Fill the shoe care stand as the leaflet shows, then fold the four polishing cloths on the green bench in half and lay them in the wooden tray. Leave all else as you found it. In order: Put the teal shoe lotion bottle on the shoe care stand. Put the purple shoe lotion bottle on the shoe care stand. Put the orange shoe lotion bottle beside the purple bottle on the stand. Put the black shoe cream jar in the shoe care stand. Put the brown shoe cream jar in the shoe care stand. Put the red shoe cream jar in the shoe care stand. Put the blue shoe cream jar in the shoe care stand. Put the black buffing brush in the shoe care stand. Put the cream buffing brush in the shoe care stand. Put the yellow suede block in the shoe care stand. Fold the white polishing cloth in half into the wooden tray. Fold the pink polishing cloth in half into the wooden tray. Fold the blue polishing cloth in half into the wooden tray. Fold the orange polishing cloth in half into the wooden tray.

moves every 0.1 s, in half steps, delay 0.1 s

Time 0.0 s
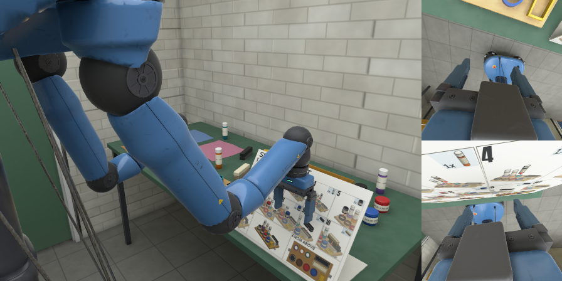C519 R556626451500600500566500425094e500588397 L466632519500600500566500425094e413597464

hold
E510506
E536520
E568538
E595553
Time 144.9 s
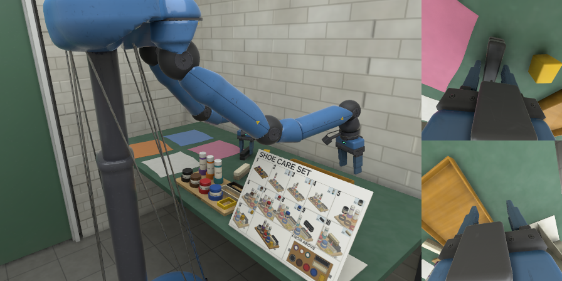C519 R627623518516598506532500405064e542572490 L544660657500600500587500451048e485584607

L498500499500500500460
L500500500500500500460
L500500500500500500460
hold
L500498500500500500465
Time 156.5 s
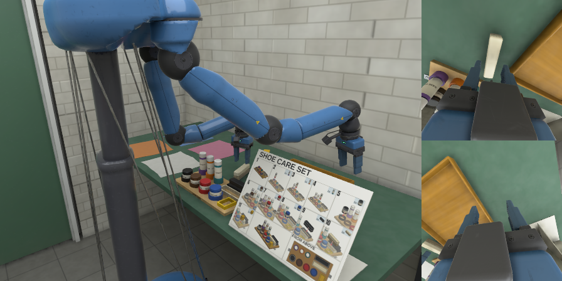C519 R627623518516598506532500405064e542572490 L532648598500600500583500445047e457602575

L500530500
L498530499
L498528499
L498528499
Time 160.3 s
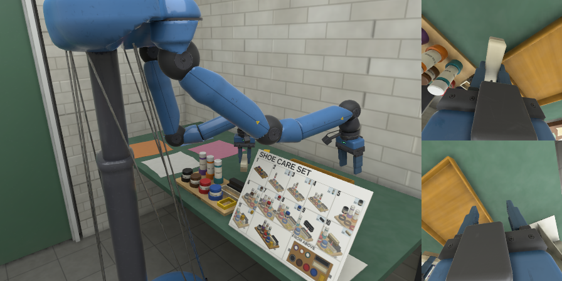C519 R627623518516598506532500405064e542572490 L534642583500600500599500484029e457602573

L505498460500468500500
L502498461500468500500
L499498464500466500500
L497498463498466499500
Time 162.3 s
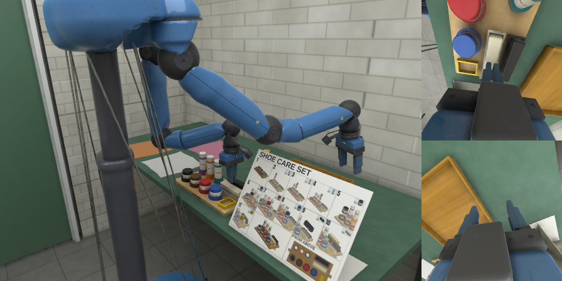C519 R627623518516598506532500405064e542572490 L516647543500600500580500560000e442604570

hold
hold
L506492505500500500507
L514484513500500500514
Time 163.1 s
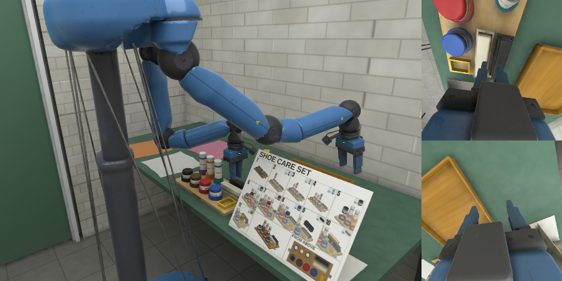C519 R627623518516598506532500405064e542572490 L523642551500600500582500557022e448604569

L547492574505528503500
L548494582506530501509
L549496584506530501500
L549498584508530502510
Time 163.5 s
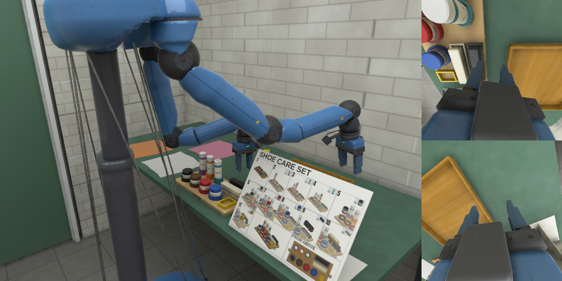C519 R627623518516598506532500405064e542572490 L534641568499600504593500538042e457602570

L549498584508530502500
L547498585506530501503
L546500587506528501500
L545502589506524501500
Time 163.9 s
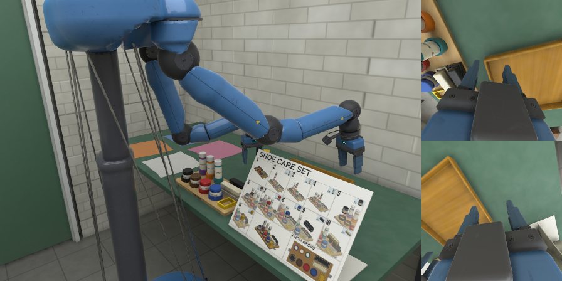C519 R627623518516598506532500405064e542572490 L544641587499600508599500516055e468600573

L543502588507522499500
L541502587507520499500
L541504589507518499500
L538506590507518499500
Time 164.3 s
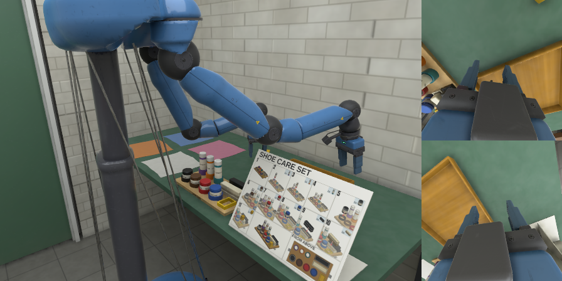C519 R627623518516598506532500405064e542572490 L554642607500599513600500501055e477596580

L538508590507520499500
L538506590507520499500
L538506590507518499500
L539506588508518497500
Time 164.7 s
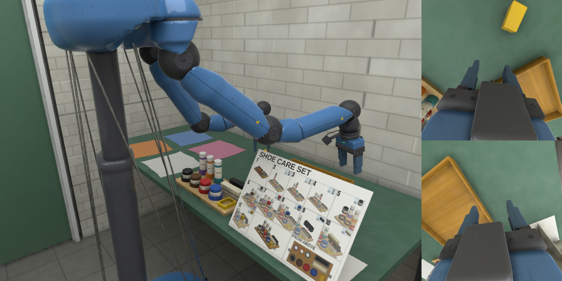C519 R627623518516598506532500405064e542572490 L562644627502599517599500486055e486590588

L536506580508518497500
L530504569507514499500
L523504555504510500500
L517502539503508499500
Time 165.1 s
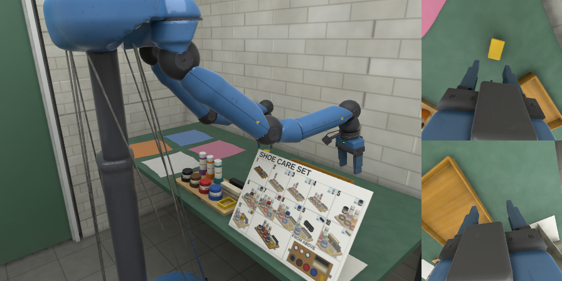C519 R627623518516598506532500405064e542572490 L569645643505598521597500475055e494583596

L510500522503506499500
L505500509
hold
hold
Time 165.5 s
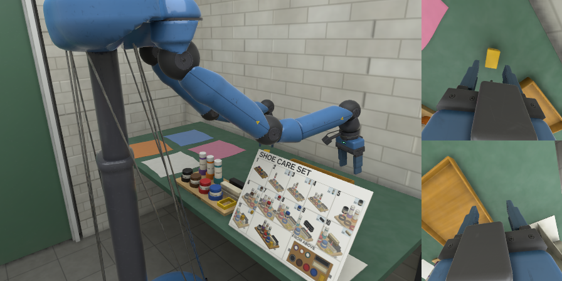C519 R627623518516598506532500405064e542572490 L570646646506597522596501473055e496581597

hold
L501508503
L503518503500500500497
L502524505
L501528507
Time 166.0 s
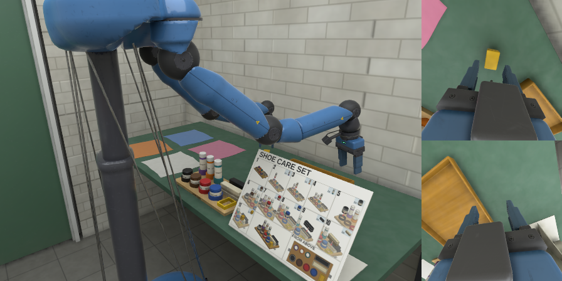C519 R627623518516598506532500405064e542572490 L571648646506597522596501473055e497580598

L501530507
L501530507501498498500
L501530507
L501528507500500500497
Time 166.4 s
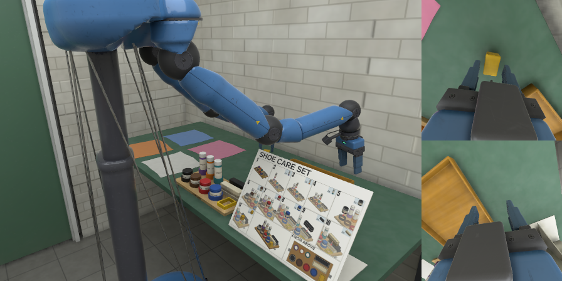C519 R627623518516598506532500405064e542572490 L571654648506597522596500473052e498578600

L502522505
L501516503
L502508501
L500502500
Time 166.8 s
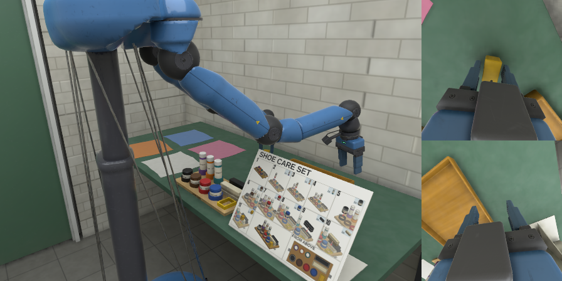C519 R627623518516598506532500405064e542572490 L571660649506597522596500473049e502573602

hold
hold
L498500499500500500460
L498500499500500500460
L500498500500500500460
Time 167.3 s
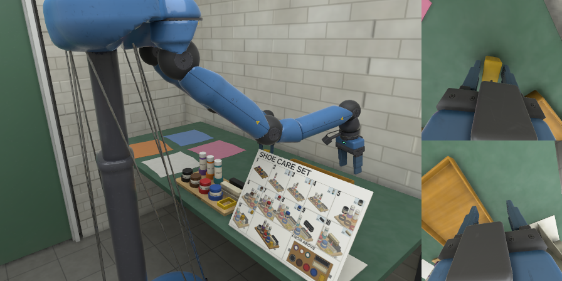C519 R627623518516598506532500405064e542572490 L571660649506597522596500473049e502574602

hold
hold
L498500499500500500464
hold
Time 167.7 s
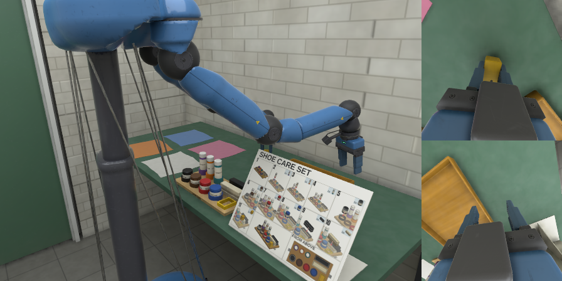C519 R627623518516598506532500405064e542572490 L571660649506597522596500473032e502574602

hold
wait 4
L500490500
L500480500
L498466499
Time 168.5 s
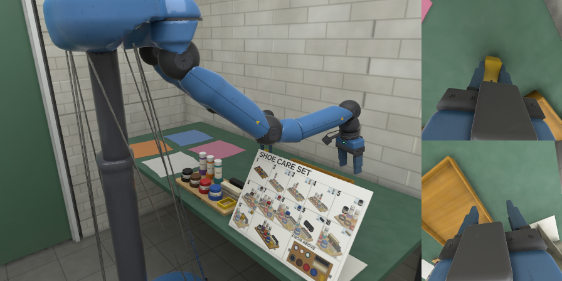C519 R627623518516598506532500405064e542572490 L571658649506597522596500473032e501575601

L496460498
L496456498
L498458499
L498468499
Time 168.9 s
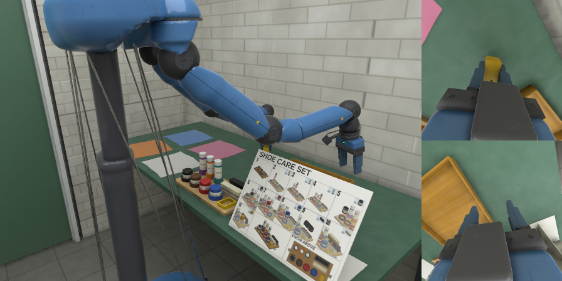C519 R627623518516598506532500405064e542572490 L571650649506597522596500473032e497579599

L498480499
L498488499
hold
L500498500
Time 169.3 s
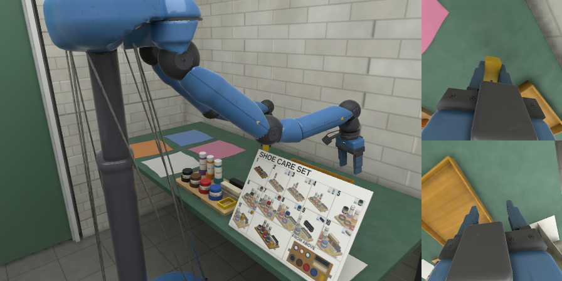C519 R627623518516598506532500405064e542572490 L570646649506597522596500473032e497580599

hold
B499500500
B491497500
B477492500
B464488500
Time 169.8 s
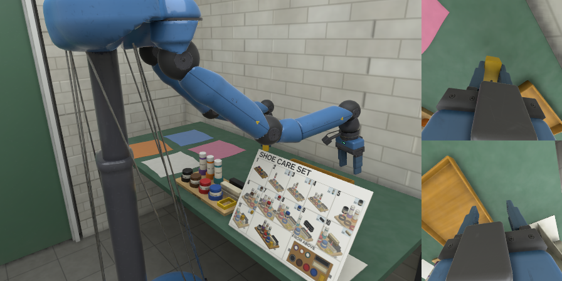C519 R626624517516599505532500405064e538572487 L569647648505598521596501473032e493579596

B460487499
B465488499
B478493500
hold
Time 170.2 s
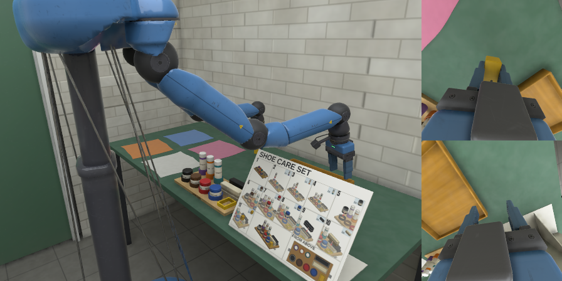C519 R612622506517598506532500405064e527572479 L555645637506597522596500473032e483579588

hold
hold
L504504502
hold
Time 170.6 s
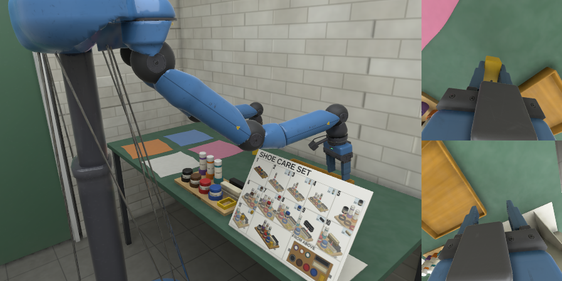C519 R613624508516599505532500405064e526572478 L556648638505598521596501473032e481579588

hold
hold
hold
hold
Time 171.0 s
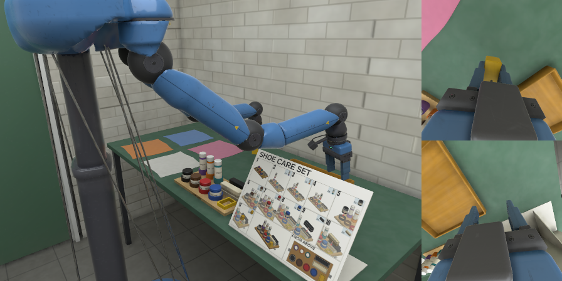C519 R610622506517598506532500405064e526572478 L554645636506597522596500473032e481579587

hold
L500498491500502500500 B500500500
L495492478500504500500
L494492460500508500500
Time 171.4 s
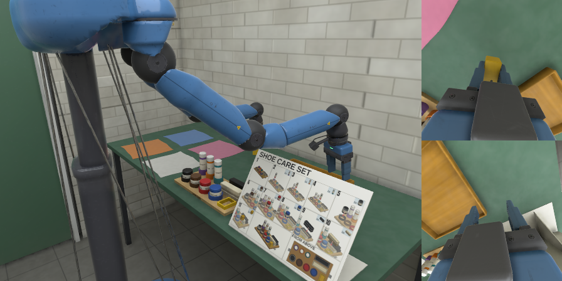C519 R611623507516599506532500405064e526572478 L555646636506597522596500472032e480581586

L495494447500512500500
L499496436500514500500
L498498428500514500500
L497496424500516500500
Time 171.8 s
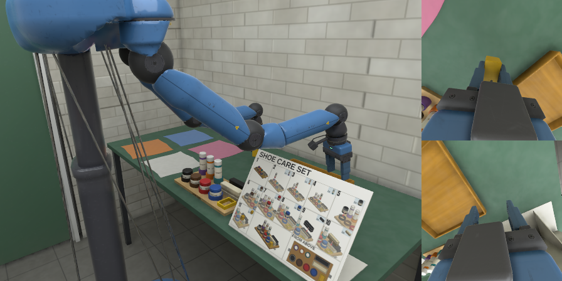C519 R611623506516598506532500405064e526572478 L554645623508597521593500464032e475587578

L496494421500518500500
L492492422500516500500
L489494423497516501500
L489494423497516501500
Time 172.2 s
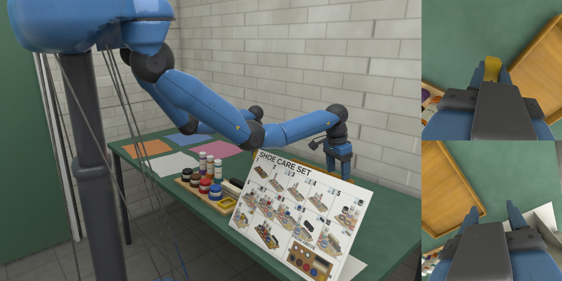C519 R611623506516598506532500405064e526572478 L553644608511597521589500454032e471591572

L488496424500516500500
L486496425500516500500
L481496425500516500500
L479494425500518500500
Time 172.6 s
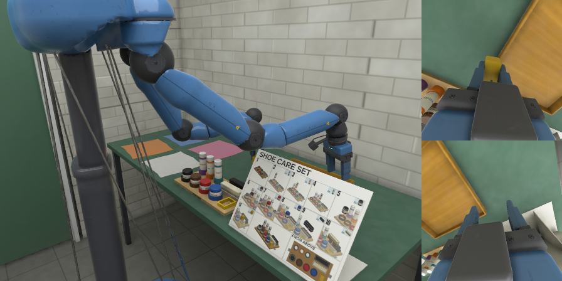C519 R611623506516598506532500405064e526572478 L550643589513597519581500442032e463596564

L479494426500518500500
L477496426500516500500
L474496427499516502500
L474496427499516502500
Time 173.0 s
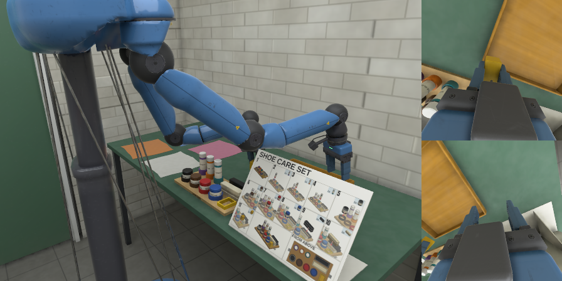C519 R611623506516598506532500405064e526572478 L545642573516597517573500431032e456599559

L473496428498516499500
L468496430498516499500
L465496431500516500500
L466498436500512500500
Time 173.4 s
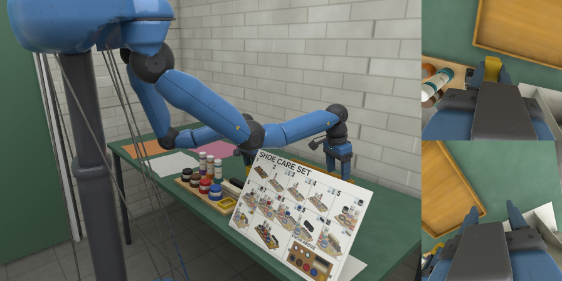C519 R611623506516598506532500405064e526572478 L538641557518597515564500423032e449601556

L465500442500506500500
L461500447499504502500
L460500449
L459500450
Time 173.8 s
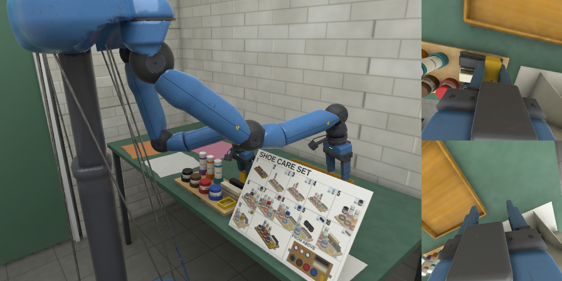C519 R611623506516598506532500405064e526572478 L531641546518597514560501420032e445602554

L455502453
L455502455
L455502455
L455502455
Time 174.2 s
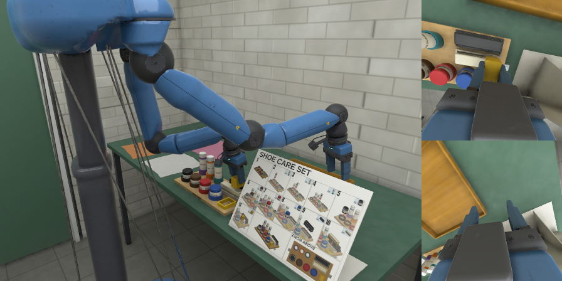C519 R611623506516598506532500405064e526572478 L520641534518597514560501420032e437603554

L456502458
L465508466
L475514478
L486518487
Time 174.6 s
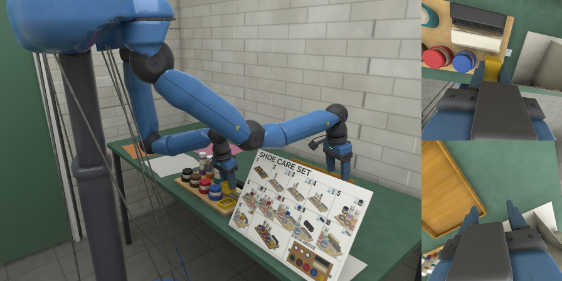C519 R611623506516598506532500405064e526572478 L512642526518597514560501420032e433603555

L494522493
L497526497
L498524499
L500520500
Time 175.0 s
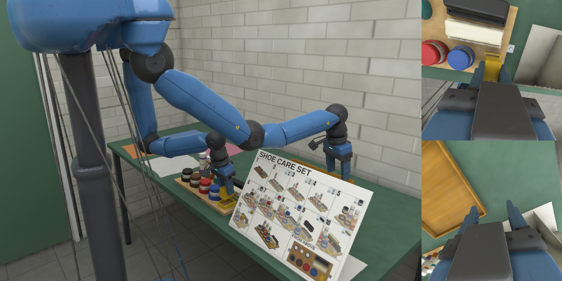C519 R611623506516598506532500405064e526572478 L510648524517597514560501420032e431604555

L500518500
hold
hold
hold
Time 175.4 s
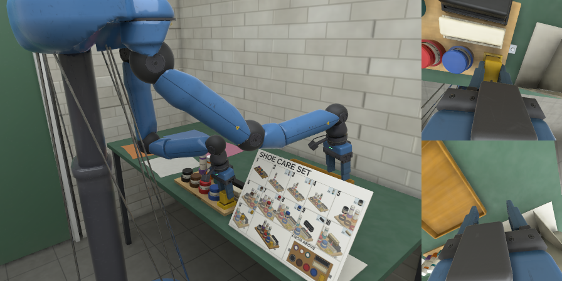C519 R611623506516598506532500405064e526572478 L510651524518597514560500420032e431604555

L498502499
L497504497
L497504497
L498506499
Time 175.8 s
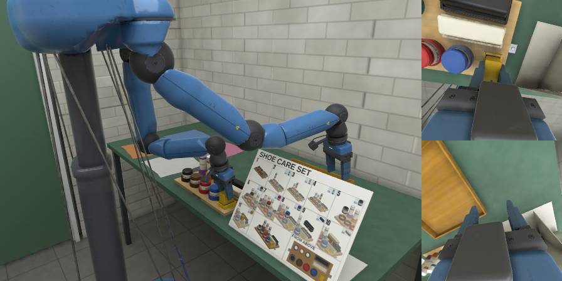C519 R611623506516598506532500405064e526572478 L510652524518597514560501420032e431604555

L498506499
L500506500
hold
hold
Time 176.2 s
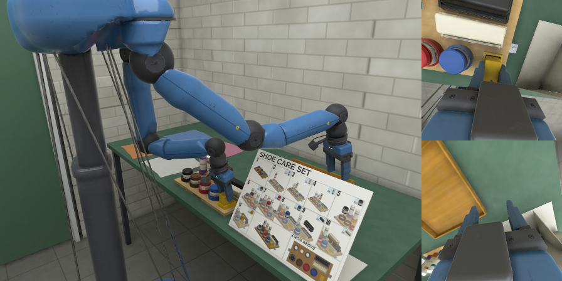C519 R611623506516598506532500405064e526572478 L510653524518597514560501420032e431604556

hold
L498504499
L498510499
L500512500
L500510500
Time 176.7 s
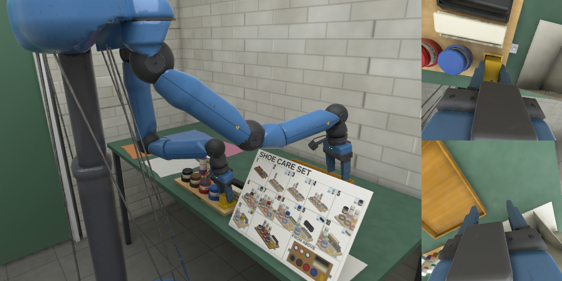C519 R611623506516598506532500405064e526572478 L510655524518597514560501420032e431604556

hold
hold
L500502500500500500517
hold
hold
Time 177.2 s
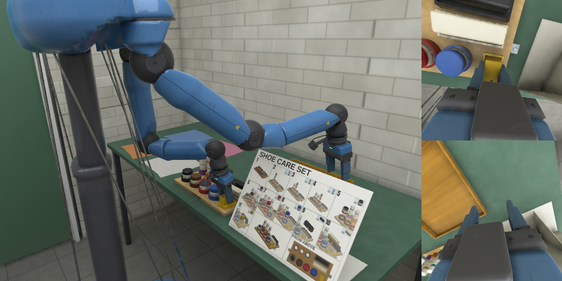C519 R611623506516598506532500405064e526572478 L510656524517598514560501420032e431604556

hold
hold
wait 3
R500494500 L498494499
R500482500e500484500 L498482499e499484502
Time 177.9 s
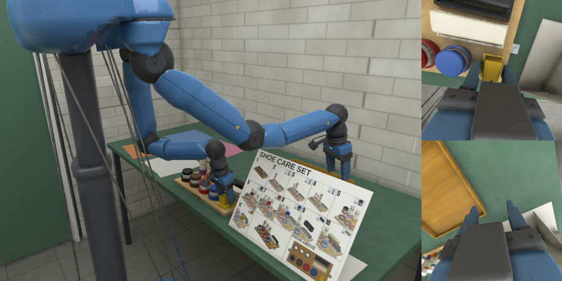C519 R611623506516598506532500405064e526572478 L510656524517597514560501420049e431604556

R500466500e500466500 L500466500e500466500
R498454499e500458500 L500454500e500458500
R498450499e500458500 L500450500e500458500
R498454499e500458500 L500454500e500458500
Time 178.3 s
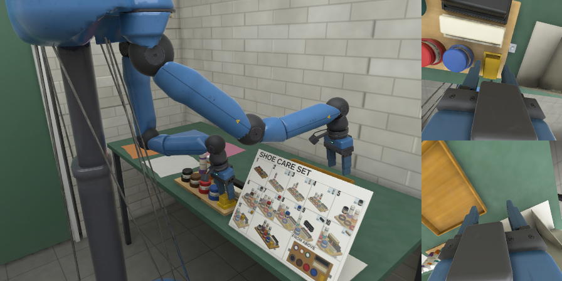C519 R611616506516598506532500405064e526566478 L510649524518597514560501420049e431598556

R500456500e500458500 L500458500e500458500
R500458500e500458500 L500458500e500460500
R500462500e500460500 L500462500e500460500
R500474500e498462499 L500474500e497462501
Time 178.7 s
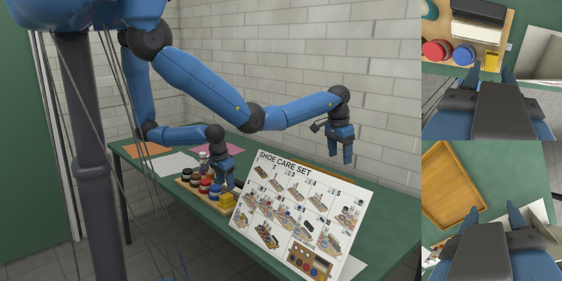C519 R611605506516598506532500405064e526555478 L510638524518597514560500420049e431586556

hold
hold
hold
hold
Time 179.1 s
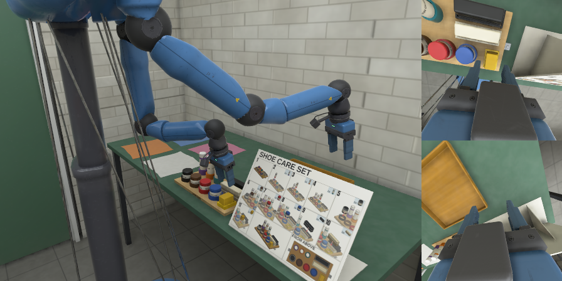C519 R611603506516598506532500405064e526552478 L510636524518597514560501420049e431584556

hold
hold
B499504502
B497511504
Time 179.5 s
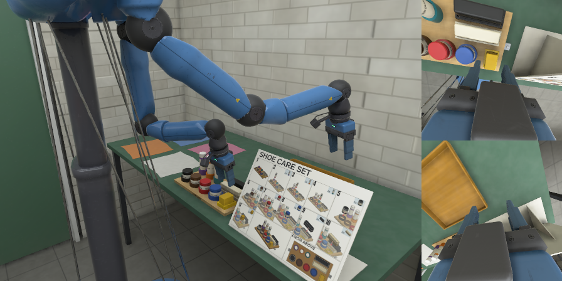C519 R611603506516598506532500405064e525552479 L510636524518597514560501420049e430584556

B496518506
B494523508
B493529511
B491535513
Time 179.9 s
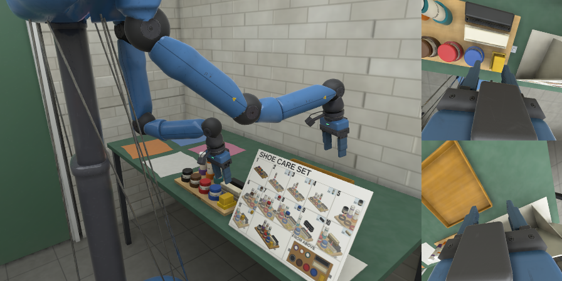C519 R606603517516598506534501406064e520552490 L505636533517597514561501421049e423584565

B490540515
B489544517
B489547518
B487550519
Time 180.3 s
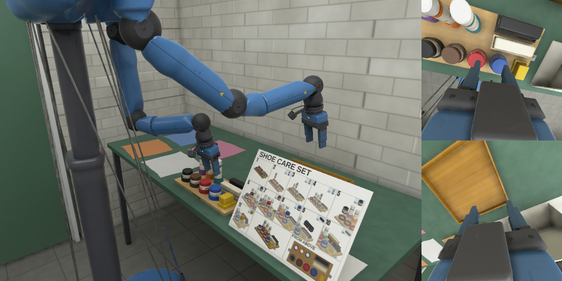C519 R595603542516598507538501408064e510552511 L493636553516597515565501424049e410584581

B486553520
B486555521
B486555521
B486555521
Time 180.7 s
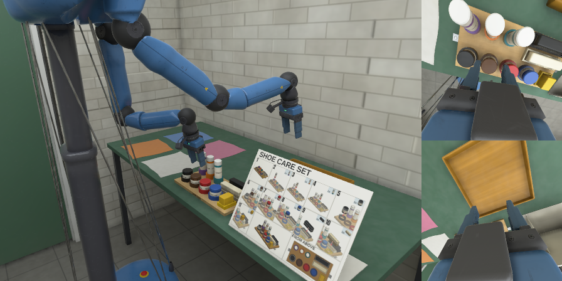C519 R578603573515598508544500410064e496552537 L476636577516597516570501428049e391584601

B486555521
B487553520
B488550519
B488548518
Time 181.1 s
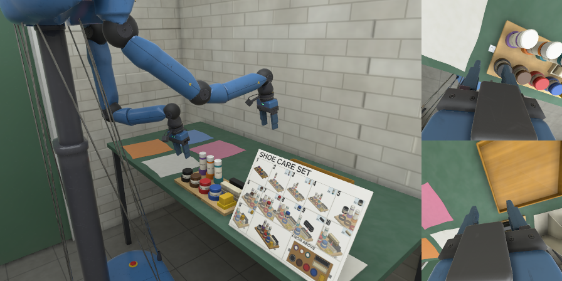C519 R562603600515598509549500413064e484552556 L460636598515597517574500432049e376584614

B489544517
B490540515
B491535513
B493529511
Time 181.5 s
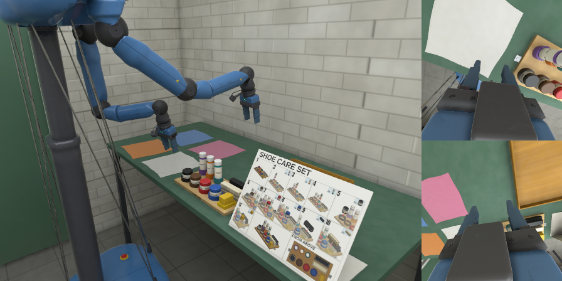C519 R544603626515598509554500416064e467552579 L442636619514597517577500437049e356584631

B495523509
B496518507
B497511505
B499505502
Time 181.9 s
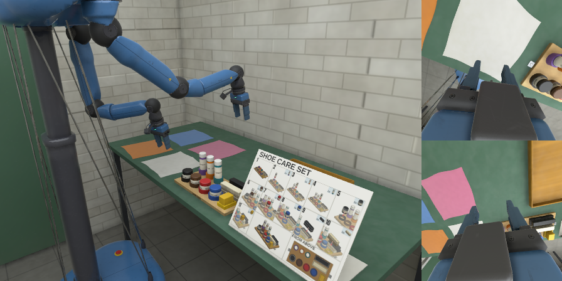C519 R535603638514598510556500417064e461552588 L433636628513597518579500439049e348584637

hold
hold
hold
hold
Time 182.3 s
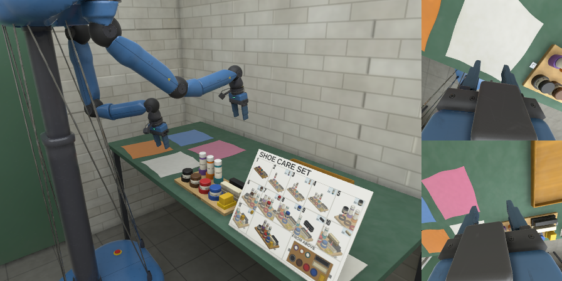C519 R535603638514598510556500417064e461552588 L433636628513597518579500439049e348584637

hold
R493500502500498500500 L497500503500502500500
R487502500500494500500 L499500502500504500500
R477508496499490502500 L499502504500510500500
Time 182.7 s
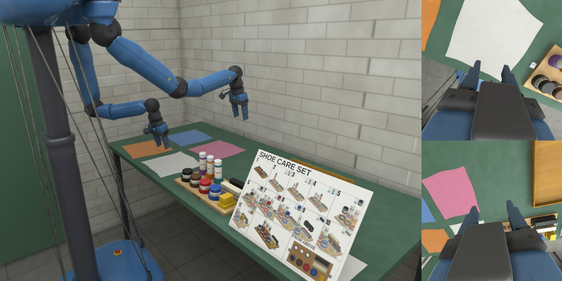C519 R534603638514598510557500418064e460554588 L433636628513597518578501438049e348584637

R467512496497484500497 L499504510500516503500
R454516495497478500500 L498504514499522504500
R444518495499474502500 L496506517499528504500
R439520495497472503500 L494508519502532504500
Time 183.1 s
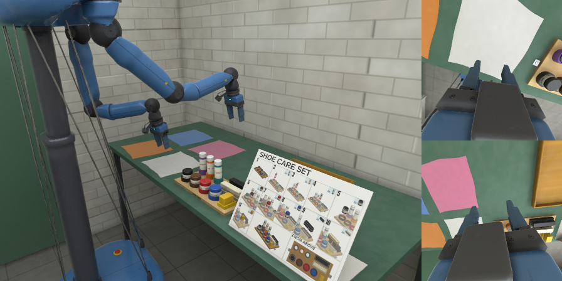C519 R526606637512599511568499427064e453561585 L433637631514598515569502428049e347584638

R437522494496472502500 L496508520502534504500
R437522494497472500500 L496506520499532504500
R438522492499472502500 L496506520499532504503
R440522494497472503500 L497508519502532504500
